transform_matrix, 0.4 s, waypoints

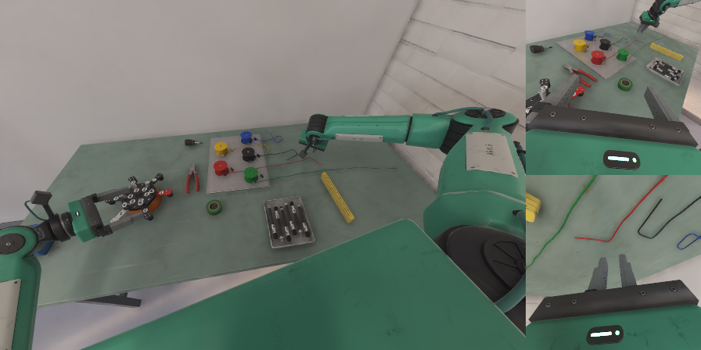R 631 -448 87, 36 -30 -88, 71 71 5, 20. L 511 248 188, 39 -87 -30, -91 -41 1, 110. Base. Head -20 50. Camera 127 -26 639, 60 -22 -77, -34 -94 0
right matrix: -0.606 0.707 0.364 0.631 0.643 0.705 -0.299 -0.448 -0.468 0.053 -0.882 0.087; gripper: 0.020
left matrix: 0.134 -0.911 0.389 0.511 -0.269 -0.411 -0.871 0.248 0.954 0.012 -0.301 0.188; gripper: 0.110
base: 0.000 0.000 0.000
head: -0.345 0.874

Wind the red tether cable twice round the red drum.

right matrix: 0.174 0.938 0.298 0.642 0.924 -0.051 -0.379 -0.421 -0.341 0.342 -0.876 0.101
left matrix: 0.134 -0.911 0.389 0.511 -0.270 -0.411 -0.871 0.248 0.954 0.011 -0.301 0.189
head: -0.343 0.875
